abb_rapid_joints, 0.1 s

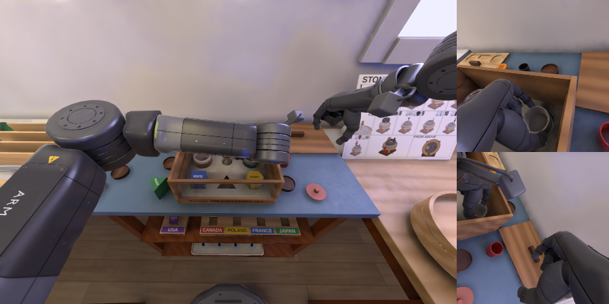R joints 127 66 -89 113 87 -74 18, 520 -269 178, 9 -14 -99, 87 49 1, 34, tips 15 13 124, 15 80 125, 6 44 75, -10 41 66, -22 39 60. L joints 111 3 -95 96 57 -97 137, 544 -80 59, 22 -26 -94, -78 -63 0, 28, tips 15 -18 125, 15 -77 125, 6 -45 63, -10 -42 56, -22 -41 51. Torso joints 139. Base. Head 0 32. Camera 202 -2 432, 70 0 -72, 0 -100 0
T_ROB_R: MoveAbsJ [126.9,65.6,-89.3,113.4,86.8,-73.6,17.9], vmax, fine, tool0;
T_ROB_R: g_MoveTo 34.0;
T_ROB_R: Set_thumb [15.2,13.0,124.3];
T_ROB_R: Set_index [15.0,80.3,125.1];
T_ROB_R: Set_middle [6.1,43.6,74.7];
T_ROB_R: Set_ring [-10.2,40.5,66.4];
T_ROB_R: Set_little [-21.7,38.8,60.0];
T_ROB_L: MoveAbsJ [110.9,3.2,-94.9,96.2,57.0,-97.1,137.3], vmax, fine, tool0;
T_ROB_L: g_MoveTo 28.3;
T_ROB_L: Set_thumb [15.2,-17.6,124.5];
T_ROB_L: Set_index [15.1,-77.2,125.3];
T_ROB_L: Set_middle [6.5,-44.6,63.3];
T_ROB_L: Set_ring [-10.2,-41.9,55.9];
T_ROB_L: Set_little [-21.6,-41.2,51.0];
Set_torso [138.6];
Set_base [0.0,0.0,0.0];
Set_head [-0.1,32.1];

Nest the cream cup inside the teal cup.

T_ROB_R: g_MoveTo 34.3;
T_ROB_R: Set_thumb [14.9,13.6,124.3];
T_ROB_R: Set_index [15.0,80.5,125.1];
T_ROB_R: Set_middle [6.1,43.6,74.9];
T_ROB_R: Set_ring [-10.3,40.8,66.3];
T_ROB_R: Set_little [-21.2,38.8,60.4];
T_ROB_L: g_MoveTo 29.8;
T_ROB_L: Set_thumb [15.3,-16.1,124.5];
T_ROB_L: Set_index [15.1,-78.7,125.2];
T_ROB_L: Set_middle [6.5,-44.7,63.3];
T_ROB_L: Set_ring [-10.2,-41.0,56.1];
T_ROB_L: Set_little [-21.2,-41.2,51.1];
Set_base [-0.1,0.0,0.0];
Set_head [-0.2,32.0];
